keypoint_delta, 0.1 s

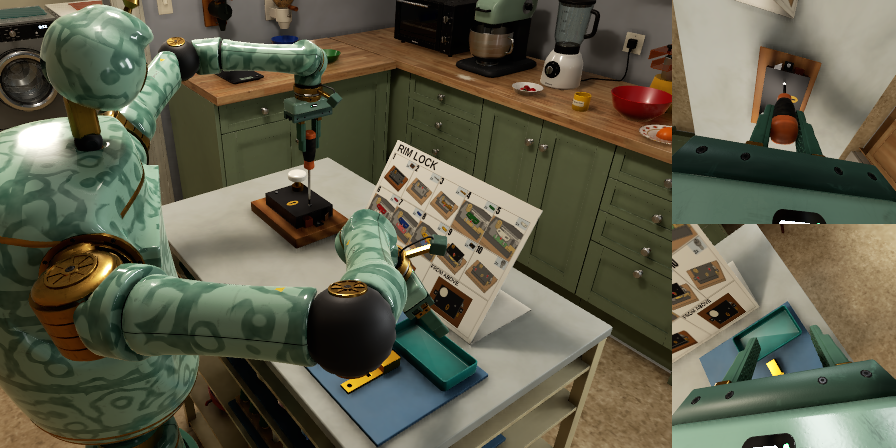R 162 624 739, 56 81 16, 26 1 -97, 70. L -65 558 1305, 0 100 -1, -81 -1 -59, 28. Base. Camera 797, 0 52 86, 100 0 0

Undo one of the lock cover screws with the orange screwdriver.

R500500500 L500500499520500526482499475 B500500500
